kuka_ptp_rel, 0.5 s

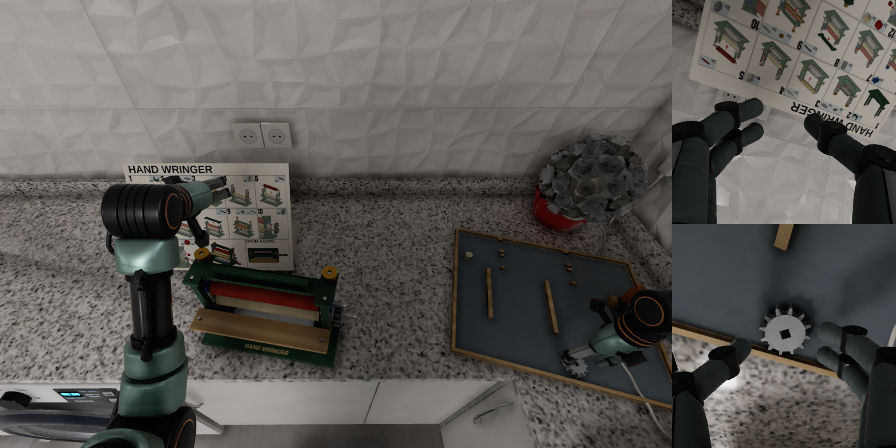R joints -16 61 91 60 -75 85, 355 -537 53, -1 0 -100, 10 -99 0, 55, tips 0 -37 145, 12 35 147, -12 35 146. L joints 15 2 126 -3 -89 -69, 589 262 323, 78 8 -62, -27 94 -21, 34, tips 0 26 145, 12 -25 147, -12 -25 147. Torso joints 898. Base. Head 0 49. Camera 131 -2 757, 66 0 -75, 0 -100 0

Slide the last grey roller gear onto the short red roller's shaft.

R: PTP_REL {A1 2.27, A2 -4.75, A3 -3.41, A4 -4.01, A5 -0.37, A6 -2.93}
R: GRIP(55.9)
L: PTP_REL {A1 -0.02, A2 -0.07, A3 0.06, A4 -0.06, A5 -0.03, A6 -0.05}
L: GRIP(34.2)
